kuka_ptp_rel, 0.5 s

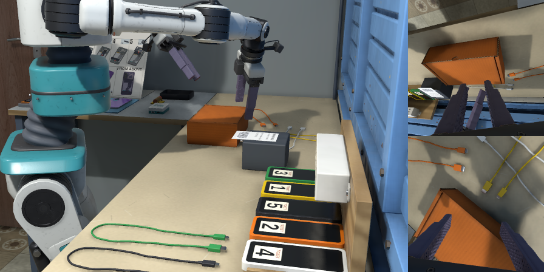R joints 85 0 -93 54 -80 68 51, 551 97 97, 0 35 -94, 0 -94 -35, 90. L joints 105 93 -113 127 -77 41 -8, 424 253 173, 43 -56 -70, 61 76 -23, 32. Torso joints 374. Base. Camera 69 -1336 441, 23 93 -28, 97 -24 0

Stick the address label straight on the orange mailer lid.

R: PTP_REL {A1 4.97, A2 5.61, A3 1.84, A4 9.43, A5 1.43, A6 3.45, A7 4.64}
L: PTP_REL {A1 -0.02, A2 -0.05, A3 -0.02, A4 -0.05, A5 0.02, A6 -0.02, A7 -0.02}
